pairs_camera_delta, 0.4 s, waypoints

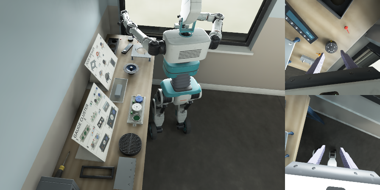R 352 -534 1949, -3 65 76, 99 -8 11, 65. L -117 -625 2097, 19 51 84, -62 -60 51, 70. Base. Camera 1225, 3 -66 -75

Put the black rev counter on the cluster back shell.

R: position x=+0 y=+0 z=+0 | L: position x=-8 y=+27 z=+19 rotation rx=+0.0 ry=-0.2 rz=-0.4 | base forward=+0 left=+0 turn_left=+0.0
